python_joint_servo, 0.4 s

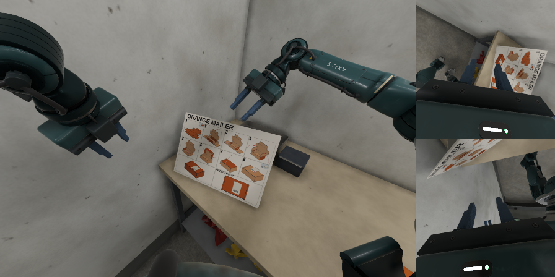R joints 102 55 -87 82 -48 83 -90, 509 -218 1216, 1 67 -74, -88 -36 -33, 46. L joints 131 41 -106 121 -82 78 -55, 422 129 1213, 42 -2 -91, 66 -69 31, 40. Torso joints 484. Base. Camera 115 -19 1426, 78 -19 -60, -23 -97 0
right.servo_j([1.776, 0.969, -1.518, 1.427, -0.845, 1.443, -1.566])
right.gripper.move(0.046)
left.servo_j([2.285, 0.711, -1.846, 2.120, -1.428, 1.370, -0.962])
left.gripper.move(0.040)
torso.move(0.484)
base.move(0.000, 0.000, 0.000)

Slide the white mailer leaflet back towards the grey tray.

right.servo_j([1.776, 0.970, -1.518, 1.429, -0.845, 1.441, -1.565])
left.servo_j([2.285, 0.709, -1.846, 2.119, -1.428, 1.371, -0.961])
base.move(0.005, 0.003, 0.039)
